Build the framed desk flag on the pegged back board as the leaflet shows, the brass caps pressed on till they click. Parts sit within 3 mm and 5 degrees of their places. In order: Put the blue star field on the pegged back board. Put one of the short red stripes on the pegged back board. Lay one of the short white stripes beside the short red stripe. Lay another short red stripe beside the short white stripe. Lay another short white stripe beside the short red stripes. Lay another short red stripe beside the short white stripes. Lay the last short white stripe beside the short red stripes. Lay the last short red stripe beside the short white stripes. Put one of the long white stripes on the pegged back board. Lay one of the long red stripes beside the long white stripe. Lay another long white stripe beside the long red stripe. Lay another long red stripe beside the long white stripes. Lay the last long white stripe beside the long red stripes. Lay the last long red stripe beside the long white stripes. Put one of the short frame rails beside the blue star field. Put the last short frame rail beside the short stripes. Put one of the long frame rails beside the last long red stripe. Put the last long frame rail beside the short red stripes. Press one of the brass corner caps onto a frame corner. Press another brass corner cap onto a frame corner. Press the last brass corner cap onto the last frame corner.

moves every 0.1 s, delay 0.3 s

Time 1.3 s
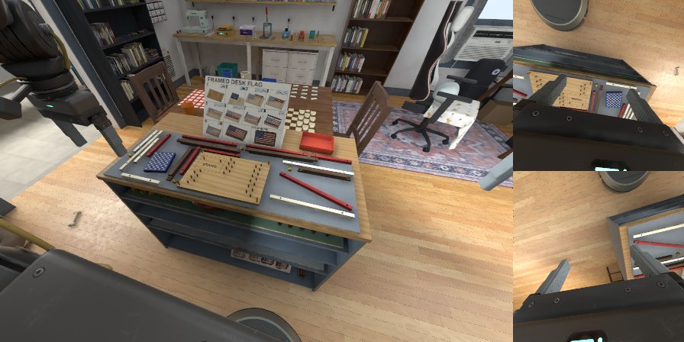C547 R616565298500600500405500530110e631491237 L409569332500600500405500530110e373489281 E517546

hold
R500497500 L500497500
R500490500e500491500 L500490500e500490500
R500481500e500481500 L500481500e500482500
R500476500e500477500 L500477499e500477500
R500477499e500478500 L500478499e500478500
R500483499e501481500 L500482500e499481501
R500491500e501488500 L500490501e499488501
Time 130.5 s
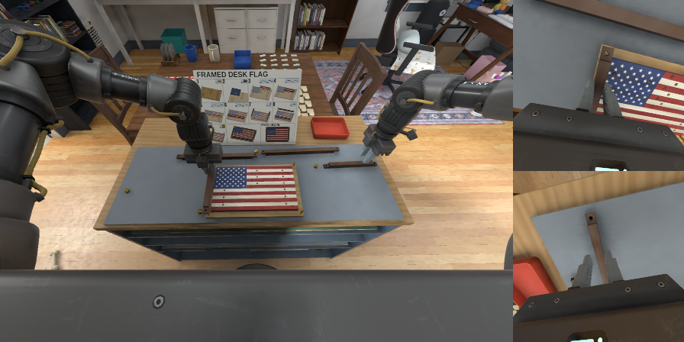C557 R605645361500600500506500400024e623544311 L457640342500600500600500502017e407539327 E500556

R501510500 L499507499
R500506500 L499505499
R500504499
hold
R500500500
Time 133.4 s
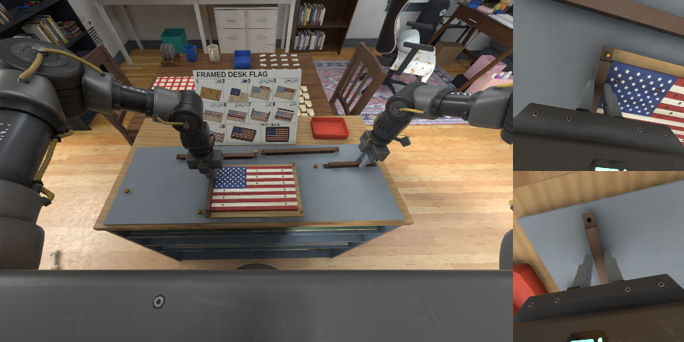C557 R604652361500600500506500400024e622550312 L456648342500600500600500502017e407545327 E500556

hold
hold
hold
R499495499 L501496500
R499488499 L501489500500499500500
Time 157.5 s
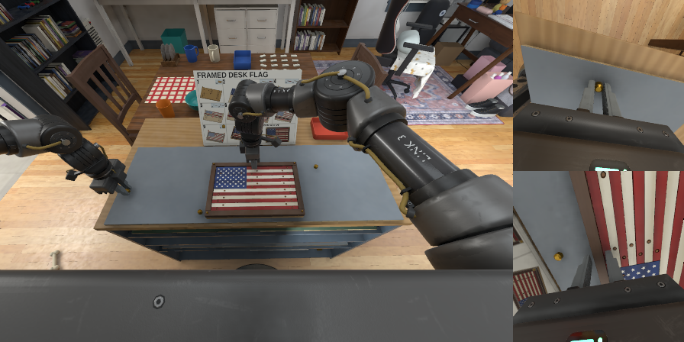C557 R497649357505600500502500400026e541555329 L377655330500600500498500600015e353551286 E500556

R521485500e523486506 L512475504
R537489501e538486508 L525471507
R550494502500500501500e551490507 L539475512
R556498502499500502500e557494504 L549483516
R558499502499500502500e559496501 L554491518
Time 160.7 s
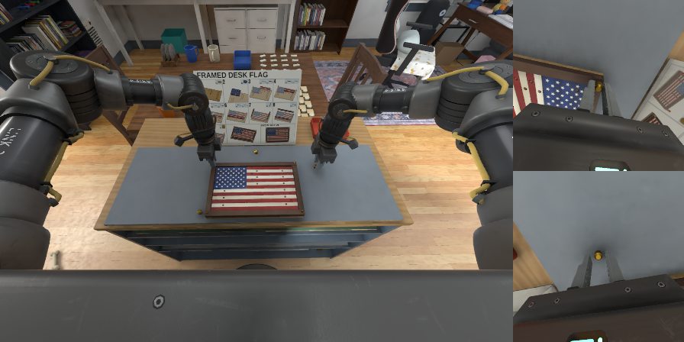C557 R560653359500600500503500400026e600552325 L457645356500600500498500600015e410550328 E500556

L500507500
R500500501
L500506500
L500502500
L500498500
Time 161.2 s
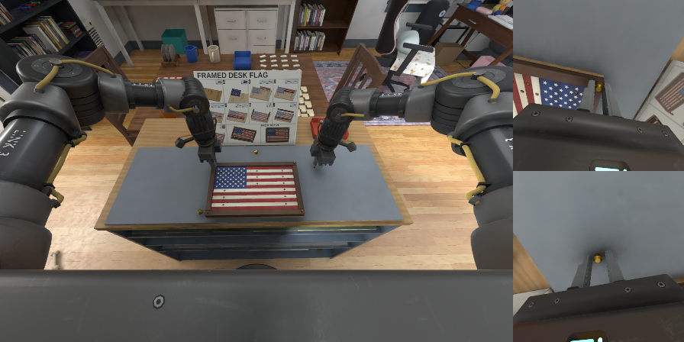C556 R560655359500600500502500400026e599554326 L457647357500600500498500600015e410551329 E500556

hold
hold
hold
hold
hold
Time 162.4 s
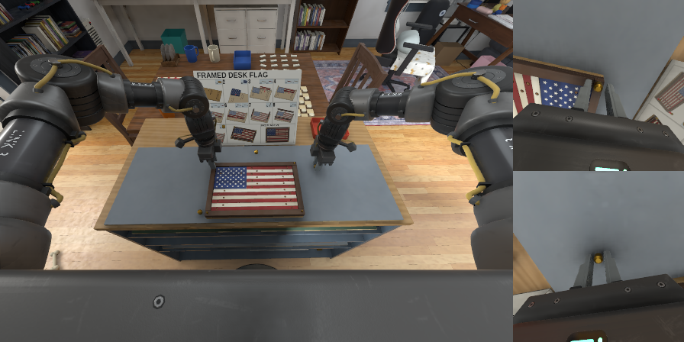C557 R560655359500600500502500400015e599554325 L457647356500600500498500600026e410551328 E500556

R500499500 L500498499
R500492499 L500492499
R499484497 L500485498
R495475489 L498484486
R491472479 L495488470
R485474466e508481496 L492493455e478494493
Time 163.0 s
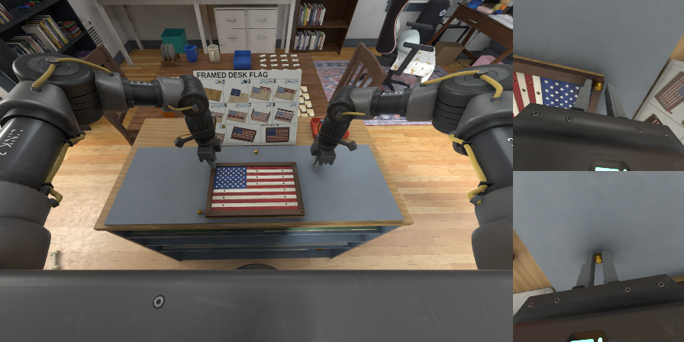C557 R560653359500600500502500400015e600553325 L457645356500600500498500600026e409551328 E500556

R481481456 L490497448
R479489452 L490500446
R478495450e499500501 L491501446e487496495
R478498450e489499504 L492503449e495490498
R479498451e483499507 L492504454
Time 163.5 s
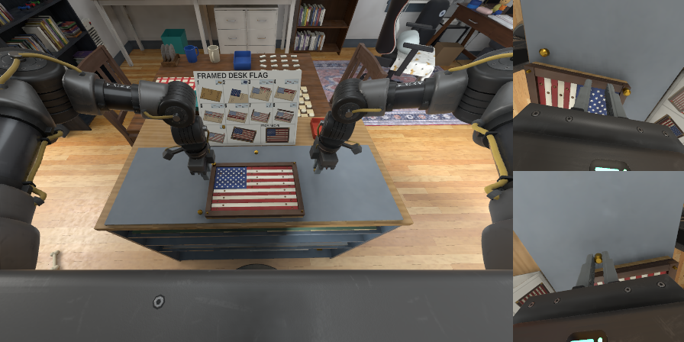C557 R555643346500600501502501400015e603546323 L454641340500600501498499600026e401547325 E500556

R480497454 L493506462
R481498459 L495508471
R484499466 L497509481
R488499473e479494507 L499508490
R492499481e481490505 L500505496499500501500
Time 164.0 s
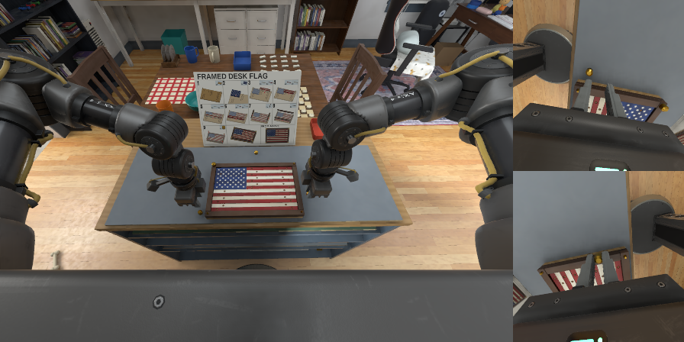C556 R543641319500600501502501400015e598546326 L450644314500600501498499600026e396547324 E500556

R495499487e485492503
Re493496501
R499499498
hold
hold
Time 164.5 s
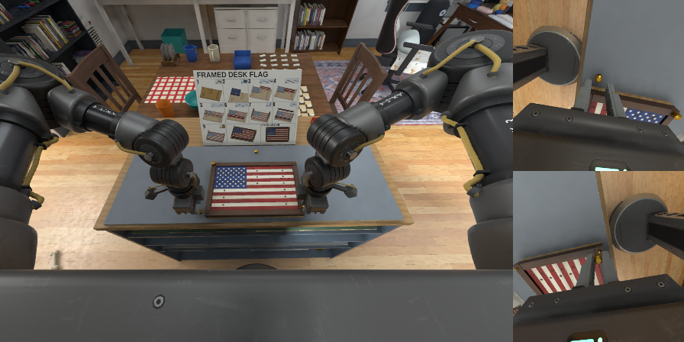C557 R538639307500600500502500400015e587543329 L449645310500600500498500600026e397549324 E500556

hold
hold
hold
L499500499
R499500500
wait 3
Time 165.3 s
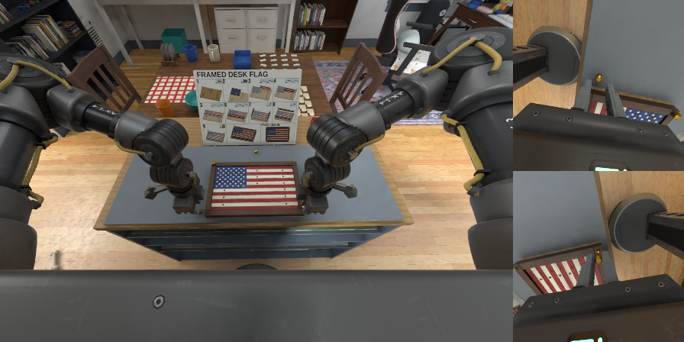C557 R538639307500600500502500400015e587542329 L449645310500600500498500600026e397549324 E500556

R500505500 L501506500
R500510500 L501511500
R500512500 L500515500
R500511500 L500514500
R500509500 L500514499
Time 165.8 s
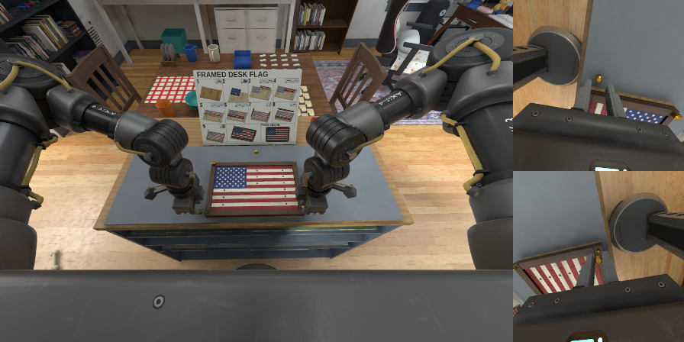C557 R537640308500600500502500400015e587543329 L449646310500600500498500600026e397550324 E500556

R500507500 L500513500
R500507499 L500510500
R500508499 L500507500
R499508500
R499507500
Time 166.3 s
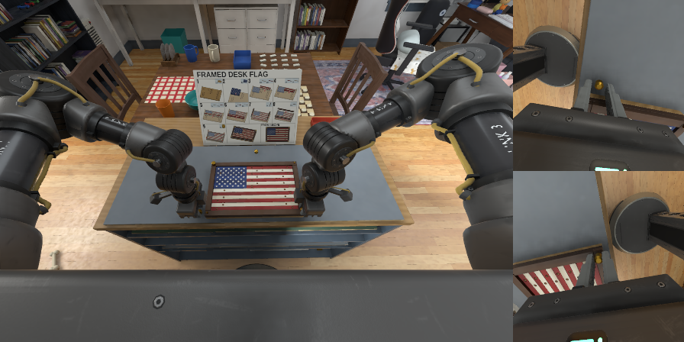C557 R537645308500600500502500400015e586548329 L449653309500600499498501600026e397556324 E500556

R499507500
R499506500
R499502500
R499499500
R499498500
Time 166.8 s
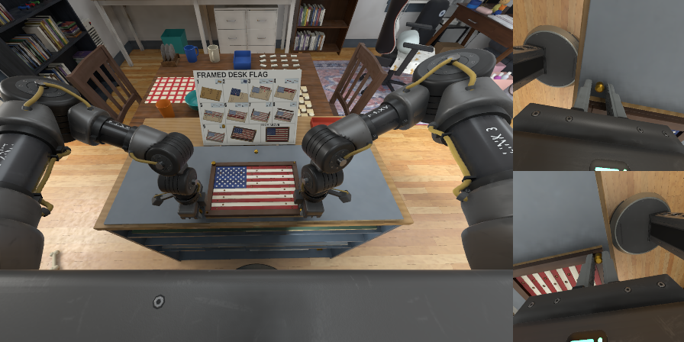C556 R537647308500600501502501400015e586550330 L449655310500600500498500600026e397558324 E500556

hold
hold
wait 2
R499499500
R499500500500500500511 L500500500500500499474
R499501500
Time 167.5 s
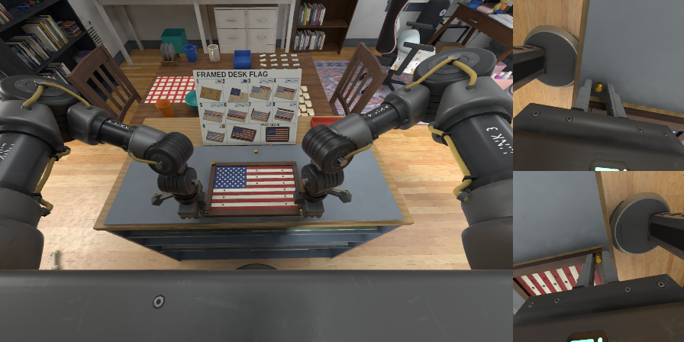C557 R537646308500600500502500400015e586549329 L449655310500600500498500600026e397558323 E500556

hold
hold
R501499500 L500499500
R501492499 L500492500
R499485502 L500482500
R494484513 L503471500
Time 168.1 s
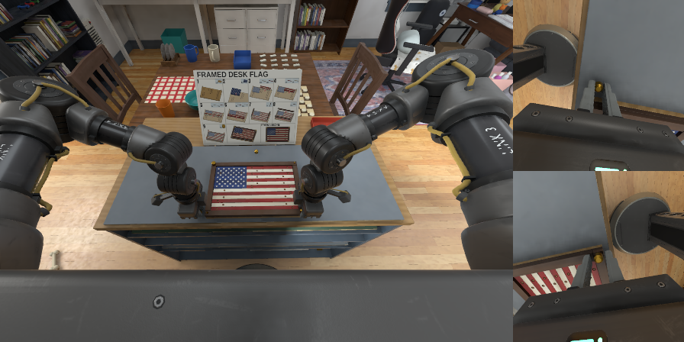C557 R537647308500600500502500400026e586550329 L449655310500600500498500600015e397558323 E500556

R489488527500501500500e498485500 L509466500500501501500e512468506
R485494541500502500500e494489501 L524471501500504501500e529472511
R483499549500503500500e489495502 L538480502500508500500e542482513
R482501551500504500500e487498503 L539487502500508500500e540488512
R481500552500504501500 L532489502500506500500
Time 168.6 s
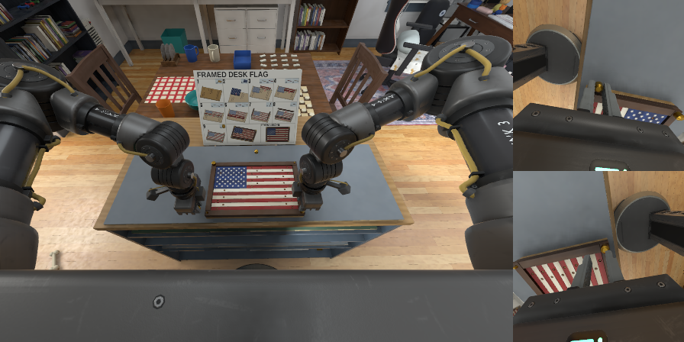C556 R535641313500600500502500400026e586544329 L451645310500600500498500600015e398549325 E500556

R479500551500504501500 L521491500
R479500550501504500500 L512494499
R480500548501504500500 L505497500500501499500
R483501544501503500500
R487502535501502500500 L500500500
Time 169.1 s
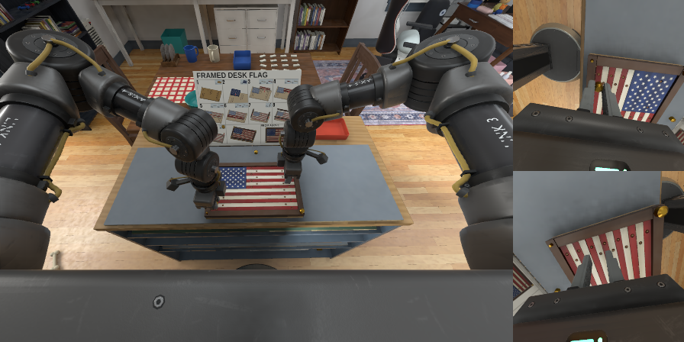C557 R525641339500600499495499400026e578544330 L467637310499600500509500600015e416543329 E500556

R489502528
R493502519e482499500
R495502512e488500500
hold
hold
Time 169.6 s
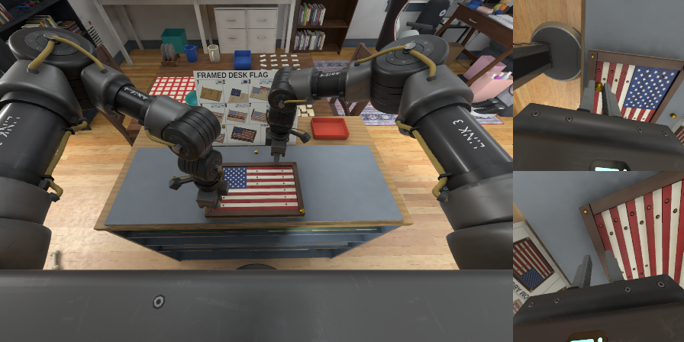C557 R517642360500600499490499400026e564546331 L468637310500600500510500600015e417542329 E500556

hold
R501500500
hold
hold
B500500501
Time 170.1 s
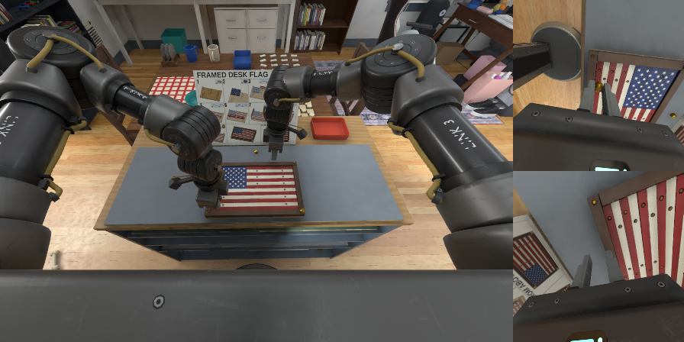C557 R516642363500600500490500400026e561546332 L468636310500600500510500600015e417542329 E500556

R500500500 B500500511
B500500527
R498500500 B500500540
B500500540
B500500529
hold
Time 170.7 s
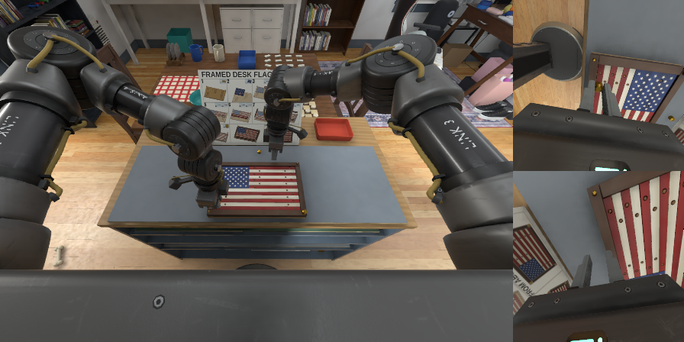C557 R515642363500600500490500400026e560546332 L468636310500600500510500600015e416542329 E500556

L503499500500500501500
R504500500 L504499500
hold
hold
hold
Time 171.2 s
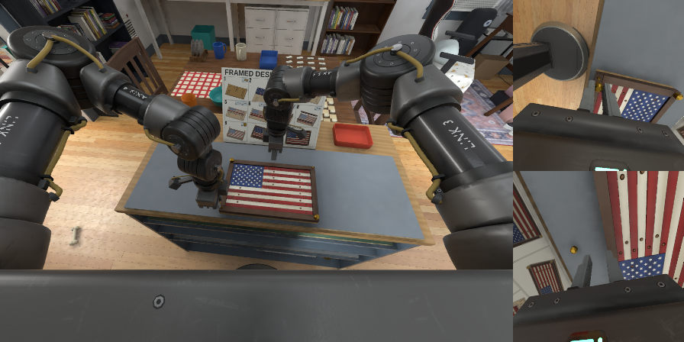C557 R516642363500600500490500400026e561546332 L468636310500600500510500600015e417542330 E500556

hold
hold
R502502506 L501504500
R502503513 L501507500
R502505520 L500508500
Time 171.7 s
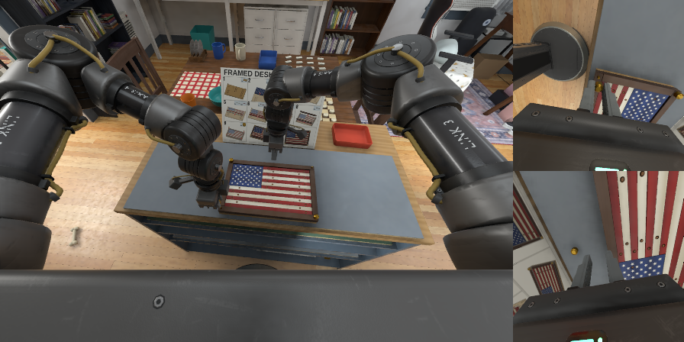C557 R516642363500600500490500400026e562546332 L469636310500600500510500600015e418542330 E500556

R502506524 L500506500
R503506523
R503504520
R503502515
R501501509
